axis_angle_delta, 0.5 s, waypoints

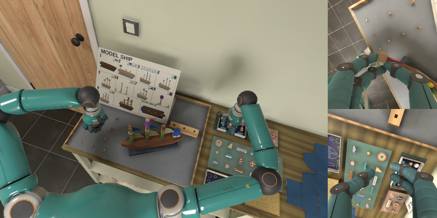R 440 -527 987, 1 1 -100, 100 -1 1, 27, tips 0 -23 146, 12 21 147, -12 22 147. L 411 77 1021, 1 7 -100, 69 -72 -4, 0, tips 0 11 144, 12 -14 147, -12 1 143. Base. Camera -24 -143 1839, 55 -8 -83, -2 -100 8

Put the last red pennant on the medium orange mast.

right position: 0.0 0.0 0.0; thumb: 0.0 0.0 0.0; index: 0.0 0.0 0.0; middle: 0.0 0.0 0.0
left position: -2.2 -10.0 6.2; rotation: 0.15 0.08 -0.99 10.7; gripper: 0.0; thumb: 0.0 -0.9 -0.4; index: 0.0 1.3 -0.5; middle: 0.0 0.2 -0.1
base: 0.0 0.0 0.0
